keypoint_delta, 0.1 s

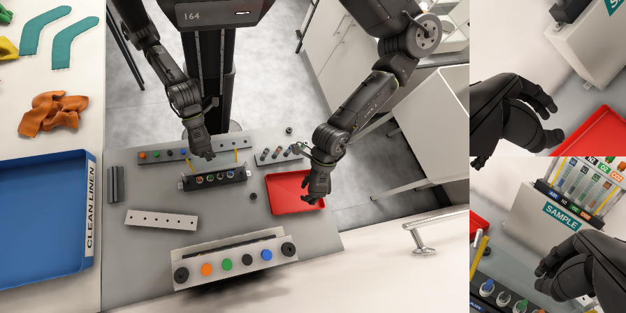R -28 640 255, 25 96 -14, 19 -19 -96, 0, tips 13 32 104, 20 45 105, 6 45 105, -8 35 47, -18 34 43. L 268 636 137, 0 100 0, -3 0 100, 20, tips 13 -23 104, 20 -56 106, 6 -56 105, -8 -34 55, -18 -33 50. Base. Camera 829, 7 93 36, 100 -8 0

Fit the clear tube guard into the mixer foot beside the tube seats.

R501510502498499494498498494t502510496i498496499m499496498r500501499l500501500 L500500500500500504500500495t500500500i500500500m500500500r500500500l500500499 B500500500
